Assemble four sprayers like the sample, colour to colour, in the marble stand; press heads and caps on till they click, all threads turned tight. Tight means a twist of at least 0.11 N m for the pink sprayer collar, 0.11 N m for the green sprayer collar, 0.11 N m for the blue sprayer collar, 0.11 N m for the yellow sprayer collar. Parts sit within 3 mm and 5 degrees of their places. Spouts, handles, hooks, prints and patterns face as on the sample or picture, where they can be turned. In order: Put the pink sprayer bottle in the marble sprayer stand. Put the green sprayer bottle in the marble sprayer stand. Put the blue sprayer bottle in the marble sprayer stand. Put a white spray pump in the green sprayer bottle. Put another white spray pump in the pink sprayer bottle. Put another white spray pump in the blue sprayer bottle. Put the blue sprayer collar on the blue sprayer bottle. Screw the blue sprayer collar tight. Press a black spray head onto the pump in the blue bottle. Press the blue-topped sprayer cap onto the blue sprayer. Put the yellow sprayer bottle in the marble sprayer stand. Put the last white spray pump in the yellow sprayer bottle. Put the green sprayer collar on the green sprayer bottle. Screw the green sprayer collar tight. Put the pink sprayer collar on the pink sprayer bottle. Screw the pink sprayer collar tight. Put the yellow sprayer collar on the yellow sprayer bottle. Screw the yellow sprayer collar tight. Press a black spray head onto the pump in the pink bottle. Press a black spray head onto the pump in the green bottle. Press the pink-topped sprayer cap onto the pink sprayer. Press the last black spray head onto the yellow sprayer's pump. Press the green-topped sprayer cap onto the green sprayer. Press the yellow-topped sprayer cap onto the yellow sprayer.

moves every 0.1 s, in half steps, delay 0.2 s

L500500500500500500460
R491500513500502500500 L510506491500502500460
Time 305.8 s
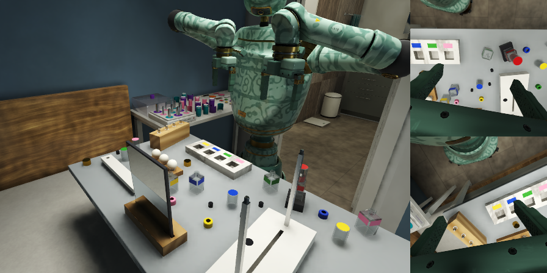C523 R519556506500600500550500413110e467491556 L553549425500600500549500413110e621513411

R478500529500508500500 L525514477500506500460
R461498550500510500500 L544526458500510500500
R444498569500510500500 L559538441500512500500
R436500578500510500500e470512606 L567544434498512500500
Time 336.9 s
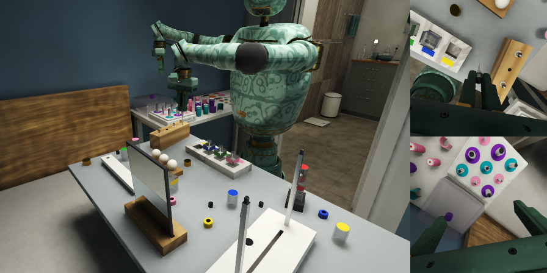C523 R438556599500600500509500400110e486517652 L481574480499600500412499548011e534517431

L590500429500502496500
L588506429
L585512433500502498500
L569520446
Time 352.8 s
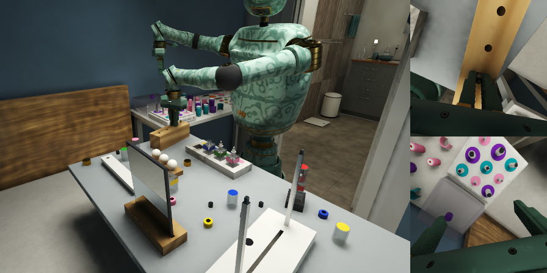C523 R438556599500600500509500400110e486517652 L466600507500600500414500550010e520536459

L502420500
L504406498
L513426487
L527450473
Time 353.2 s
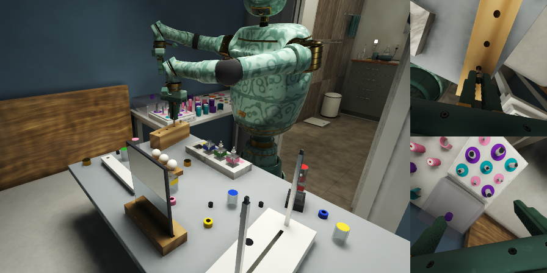C523 R438556599500600500509500400110e486517652 L466589507499600500414500550010e519529457

L547466449
L564474430
L572480420
L574486418
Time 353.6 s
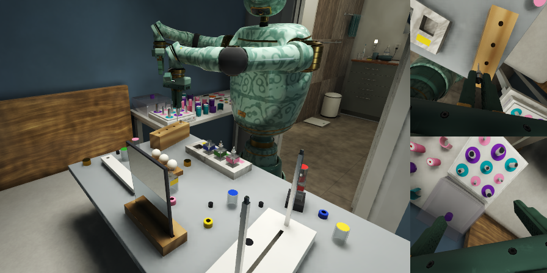C523 R438556599500600500509500400110e486517652 L474576498499600500414499550011e525520443

L574492418
L576496418
L576502418
L572510422
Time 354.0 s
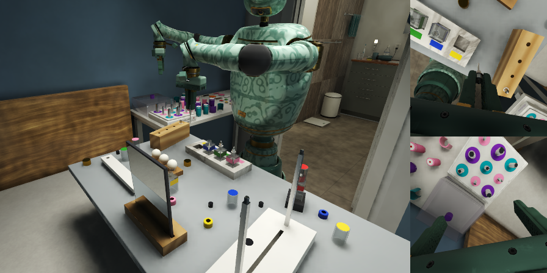C523 R438556599500600500509500400110e486517652 L488573483499600500414499550011e536518429

L559520437
L542526454
L521524475
L508520492
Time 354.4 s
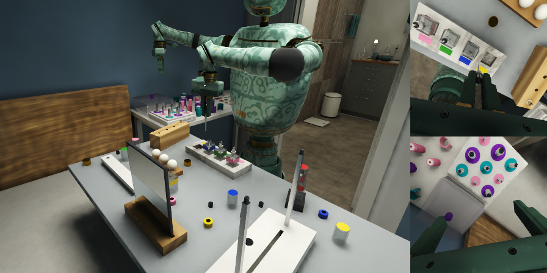C523 R438556599500600500509500400110e486517652 L503575467499600500414499550011e554519415

hold
hold
hold
L500506500
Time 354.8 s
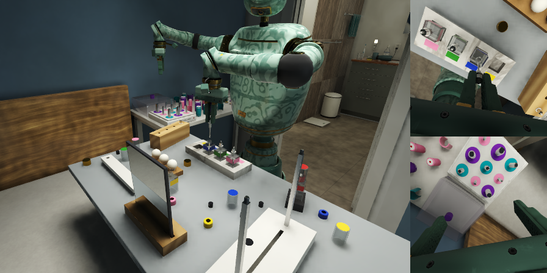C523 R438556599500600500509500400110e486517652 L506579464500600500414500550011e558522413

L500512500
L500520502
L500526502
L500540500
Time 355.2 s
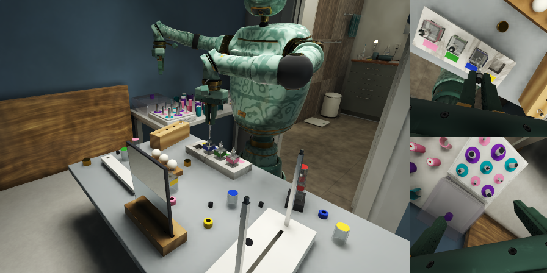C523 R438556599500600500509500400110e486517652 L506582464500600500414500550011e558524414

L502552498
L502550500
L502540500
L500528500
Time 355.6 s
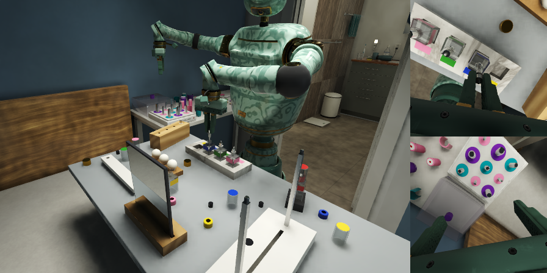C523 R438556599500600500509500400110e486517652 L506591464500600500414500550011e558529414

L500518500
L502512500
L500506500
L500502500
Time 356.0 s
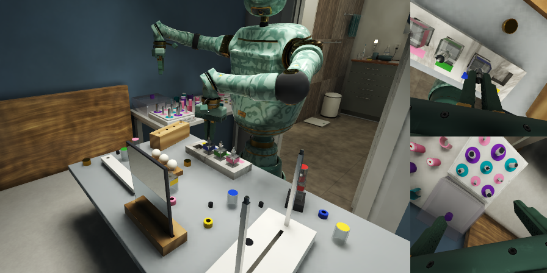C523 R438556599500600500509500400110e486517652 L506596464500600500414500550011e558533415

hold
hold
L502500500500500500515
hold
L500500500
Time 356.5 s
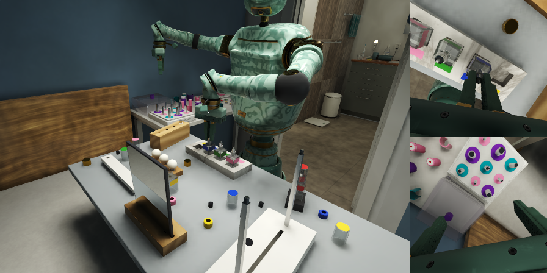C523 R438556599500600500509500400110e486517652 L506597464500600500414500550025e558534415

hold
L500486500
L502460500
L508444494500494502500
L519444483500482500500
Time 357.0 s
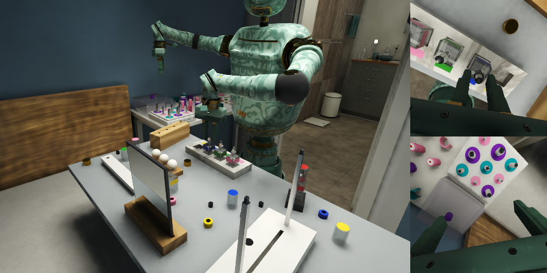C523 R438556599500600500509500400110e486517652 L506596464500600500414500550026e558533415

L534448466502472500500
L551448447502466500500
L565452434500466498500
L572458428500466498500
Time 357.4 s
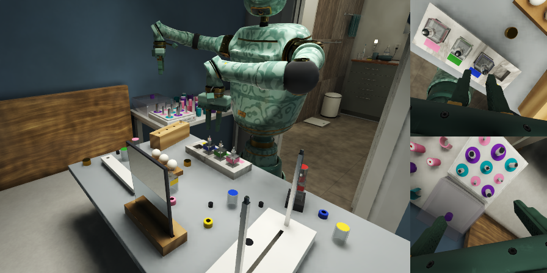C523 R438556599500600500509500400110e486517652 L510584460499600500408499539026e564525411

L574464426500466498500
L574470426500466498500
L576474424500468498500
L576476422500468498500
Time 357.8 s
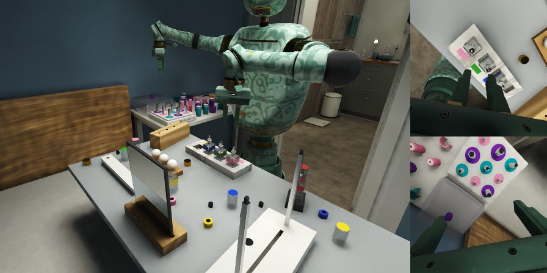C523 R438556599500600500509500400110e486517652 L525575445499600500401499514026e586518406

L576480422500468498500
L578486422498468500500
L578492422498468500500
L578496420500466498500
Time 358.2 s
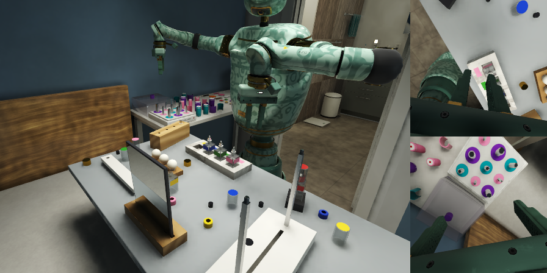C523 R438556599500600500509500400110e486517652 L541569428499600501401499489026e611518408

L578504420500466498500
L576512422500468498500
L576520424498468498500
L574528424498468498500e548512529
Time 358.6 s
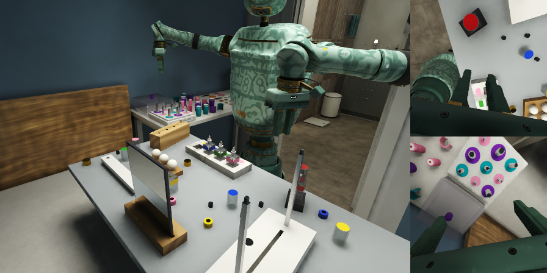C523 R438556599500600500509500400110e486517652 L558569411499600501406499465026e630519415

L568542430500468498500e537516526
L563556437500468498500
L555570445498470500500
L544582454498474500500
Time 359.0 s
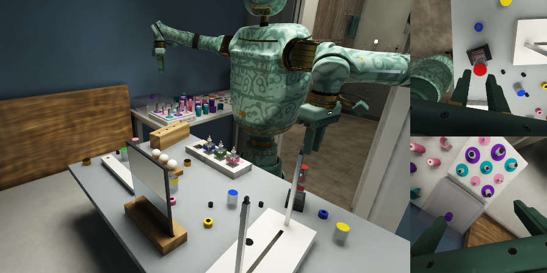C523 R438556599500600500509500400110e486517652 L574575395499600501418500443026e641521422

L532590466498478498500
L519596479498484498500
L509584489498490500500e487508489
L504560496498494500500e489508489
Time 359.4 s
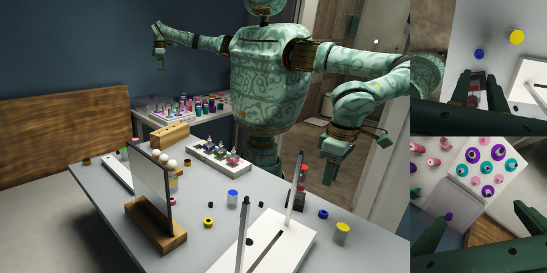C523 R438556599500600500509500400110e486517652 L584592385500600501432501427026e642522424

L500534498e492502492
L500512500e498498496
Le502500498
hold
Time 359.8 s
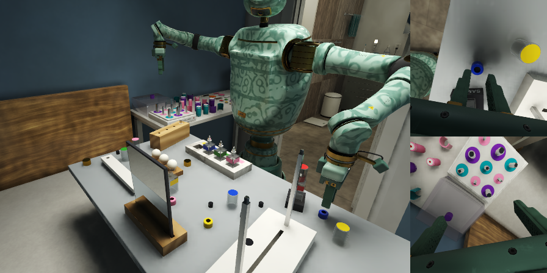C523 R438556599500600500509500400110e486517652 L585606384500600500436500423026e640523422

hold
hold
L500520504500500500518
L498538506
L498542504
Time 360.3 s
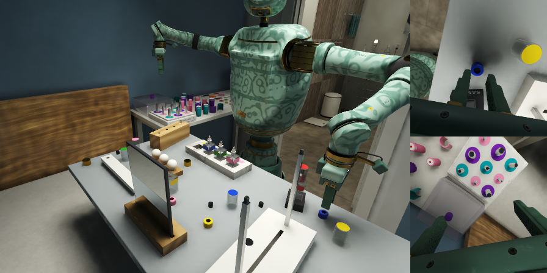C523 R438556599500600500509500400110e486517652 L585607384500600500436500424027e639523421

L500536502
L502526502
L502516500
hold
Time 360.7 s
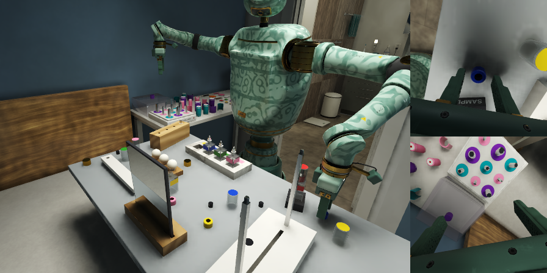C523 R438556599500600500509500400110e486517652 L584615385500600500436500424044e636523419

hold
hold
L500498500500500500460
L500500500500500500460
L500500500500500500460
